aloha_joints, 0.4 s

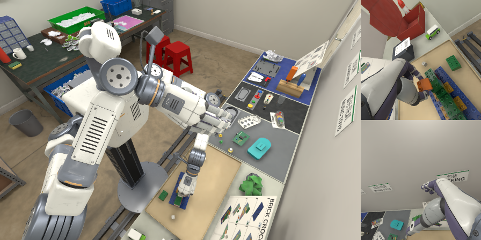R joints 112 29 -53 105 -105 88 -71, 485 6 724, 21 75 -62, 97 -24 4, 96, tips 15 -12 123, 21 106 124, 4 106 125, -13 107 122, -28 104 102. L joints 57 30 -86 102 66 -47 -11, 437 -25 98, 1 0 -100, -15 99 0, 15, tips 15 -25 124, 15 -66 125, 7 -45 63, -10 -42 56, -22 -42 51. Torso joints 806. Base. Camera 610 -297 1052, -37 53 -77, 82 57 0
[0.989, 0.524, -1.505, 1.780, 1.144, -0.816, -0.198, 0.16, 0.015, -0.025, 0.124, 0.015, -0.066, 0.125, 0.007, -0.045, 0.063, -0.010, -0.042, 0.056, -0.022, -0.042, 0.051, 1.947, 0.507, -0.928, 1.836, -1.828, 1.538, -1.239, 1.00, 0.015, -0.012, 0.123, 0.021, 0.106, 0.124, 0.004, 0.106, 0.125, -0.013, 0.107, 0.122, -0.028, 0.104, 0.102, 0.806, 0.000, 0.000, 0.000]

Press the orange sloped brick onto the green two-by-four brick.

[1.033, 0.520, -1.521, 1.701, 1.484, -0.884, -0.717, 0.01, 0.017, -0.043, 0.119, 0.018, -0.049, 0.120, 0.007, -0.044, 0.063, -0.010, -0.042, 0.056, -0.022, -0.042, 0.050, 1.947, 0.507, -0.928, 1.836, -1.828, 1.538, -1.239, 1.00, 0.015, -0.012, 0.123, 0.021, 0.106, 0.124, 0.004, 0.106, 0.125, -0.013, 0.107, 0.122, -0.028, 0.104, 0.102, 0.806, 0.000, 0.000, 0.000]
